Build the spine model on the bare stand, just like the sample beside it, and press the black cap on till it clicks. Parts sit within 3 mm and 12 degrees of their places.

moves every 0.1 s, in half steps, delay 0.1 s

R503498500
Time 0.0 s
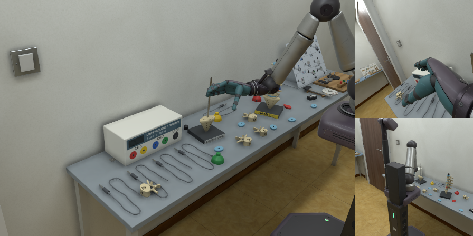C527 R551631551442538428419464546096t515488623i521606624m504606625r487607622l472604602e637544567

R503494500
R503482500e500486500
R503468500e497470500
R503452500e500454500
R503440500e506446499
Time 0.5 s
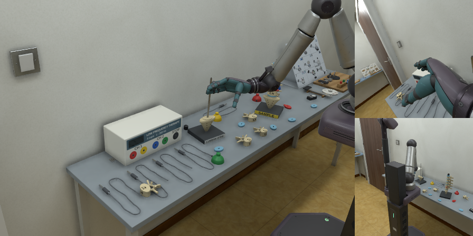C527 R551627551442538428419464546096t515488623i521606624m504606625r487607622l472604602e637542567

R503438500e507444498
R504440501e506446499
R504448501e500450500
R503450500e497452500
R503450500e497452500
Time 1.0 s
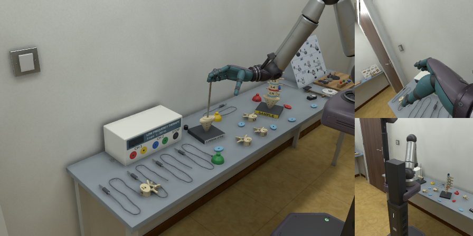C527 R551614551442538428419464546096t515488623i521606624m504606625r487607622l472604602e639529566

R503448500e498452499
R503450500e497452500
R504450501e497452500
R503454500e494454501
R504464501e487460503
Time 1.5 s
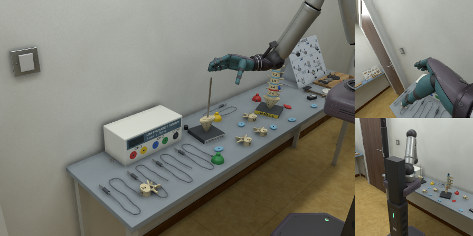C527 R551603551442538428419464546096t515488623i521606624m504606625r487607622l472604602e638518566

R503478500
hold
hold
hold
hold
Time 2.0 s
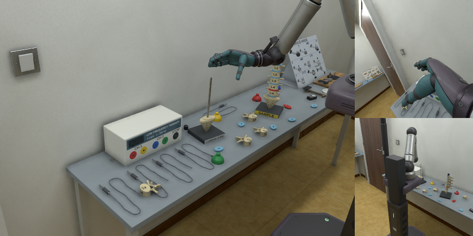C527 R550600551443538428419464546096t515488623i521606624m504606625r487607622l472604602e637513567

hold
hold
B501506499
B502517497
B503530496
B505542494
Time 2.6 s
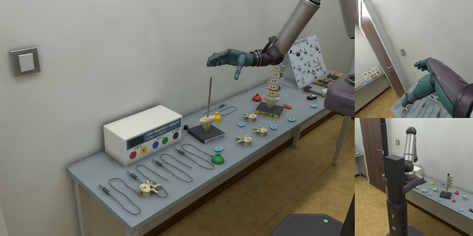C527 R548599549442538428419464546096t515488623i521606624m504606625r487607622l472604602e635513565

B506550493
B507556492
B507558491
B507557491
R504498501 B506553492
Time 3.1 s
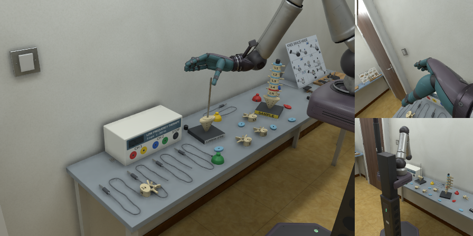C527 R525600534440538430420464548096t515488623i521606624m504606625r487607622l472604602e614513548

B506547493
B505538494
B503527496
B501514498
hold
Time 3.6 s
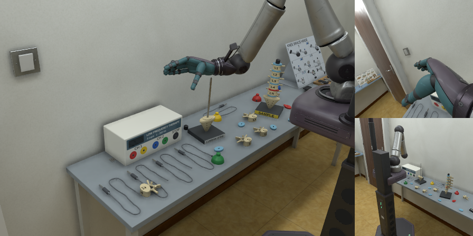C527 R508600523439538431421464550096t515488623i521606624m504606625r487607622l472604602e597513535

hold
hold
hold
hold
hold
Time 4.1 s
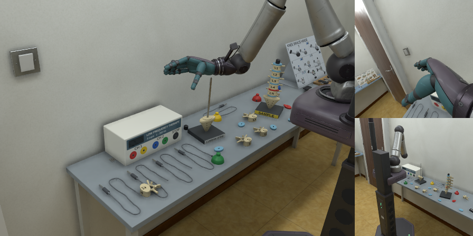C527 R509600524438538431421464550096t515488623i521606624m504606625r487607622l472604602e596513535

hold
hold
Rm500499500
Ri498500500m500485500r500492501l500499501
Ri496500500m500453485r500462496l502480507
Ri495500500m501444465r502437471l505448498
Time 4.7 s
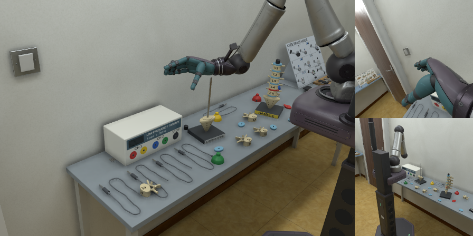C527 R509600524438538431421464550096t515488623i520606624m504598625r487602622l472603603e596513534

Rm502457453r502445450l507437471
Ri498500500m502481463r502472451l505457452
Rr501495472l503484462
Rl500499484
Rr500501497l501500497
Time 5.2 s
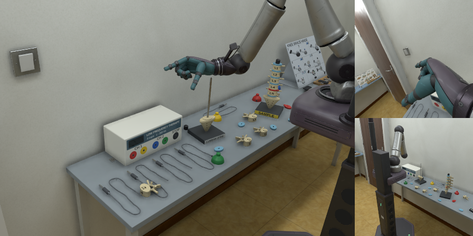C527 R509600524438538431421464550072t515488623i516605624m506544575r490540569l479538564e596513534

R508506503501500498500t500511501i499489501r500500498l500501496
R516518512502502497500
R527534524503506492500t500513501i500487501
R539552535504508488500t500510497i500487490
R550566546507508483500t500512490i500487486
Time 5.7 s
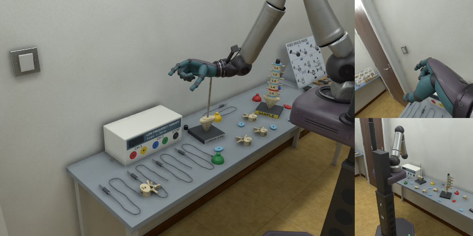C527 R511604526438541433421466551052t515500624i515592625m506543575r490540566l478539560e595513535

R557578554509510481500t501513483i501489483
R562584558510510480500t500509485i500498492
R562588558510510480500t500504492i501498496
R561588559509510477500t499501500i500498500m500500499e468534524
R561588559509510477500t500506500i501492497m500500497r500500498l501501498
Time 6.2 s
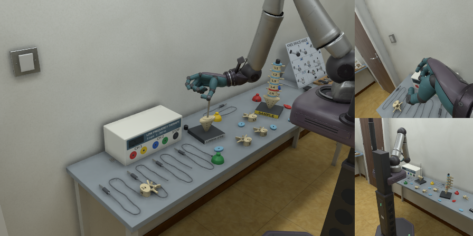C527 R523621538440553440421473555031t516515608i516579609m506543575r490540566l478539560e591518541

R564588559509510477500t500503499i500498500m500500499r500500499l501500500
R564588559510510480500t501508497i501494498m500500498r500500498l500501498
R562586560508508479500t500498499i499504501m500500502r500500501l500500501
R561588559509508477500
R561588559509508477500e469556532
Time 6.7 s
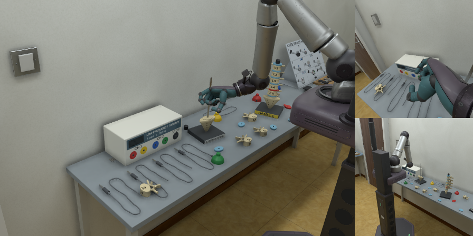C527 R536642551446567448421483559022t516521607i517573607m506543573r490540565l479539558e583528549

R559588558509508477500e470562530
R558590557508506479500e471566533
R556592556508506479500e476570537
R556596553508506479500e476576537
R551598549507506480500e477580535
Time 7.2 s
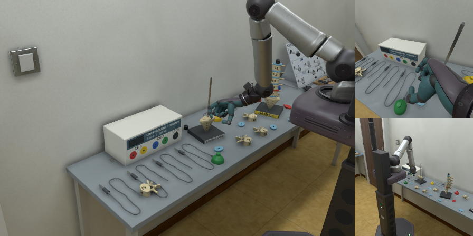C527 R550663565456578456423493563028t516517607i516577608m506543575r490540566l479539559e577543557

R544598542506506482500e477584528
R533596529505504486500
R521582515504502491500
R511564505
R504540501
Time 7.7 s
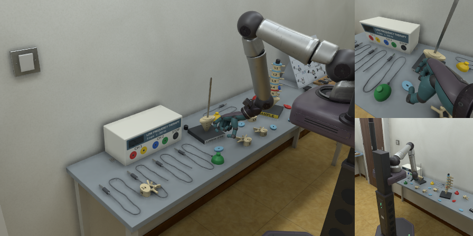C527 R558685573465585460424500565028t516517607i516577608m506543575r490540566l479539559e572561564

R501520498
hold
hold
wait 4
R504498501
hold
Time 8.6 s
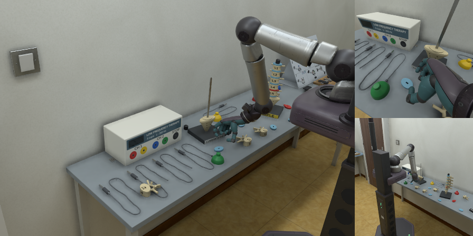C527 R559690573466585461424500565028t516517607i516577608m506543575r490540566l479539559e572566565

hold
R502498501
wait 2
R501506496500502500500
R497514490
R493524485500504500500
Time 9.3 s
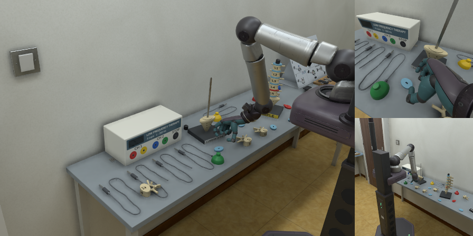C527 R559690574466585461425500566028t516517607i516577608m506543575r490540566l479539559e572566565

R490530483500506500500
R490536483
R492538484500504500500
R492534487500504500500e490534490
R495528489
